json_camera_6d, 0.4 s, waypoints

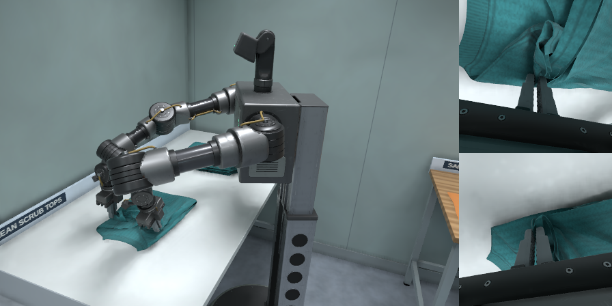R -464 241 1345, -9 87 48, 37 -42 83, 5. L -272 279 1274, 11 73 68, 35 -66 66, 7. Base. Camera 1598, 3 -92 -39
{"right": {"position": [-0.464, 0.241, 1.345], "rotation": [-0.925, -0.255, 0.283, 0.369, -0.418, 0.830], "gripper": 0.005}, "left": {"position": [-0.272, 0.279, 1.274], "rotation": [-0.929, -0.170, 0.329, 0.354, -0.664, 0.659], "gripper": 0.007}, "base": [0.000, 0.000, 0.000]}

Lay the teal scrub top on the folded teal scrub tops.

{"right": {"position": [-0.466, 0.242, 1.344], "rotation": [-0.923, -0.260, 0.283, 0.371, -0.413, 0.832], "gripper": 0.018}, "left": {"position": [-0.273, 0.280, 1.272], "rotation": [-0.929, -0.167, 0.329, 0.352, -0.667, 0.656], "gripper": 0.018}, "base": [0.000, 0.000, 0.000]}
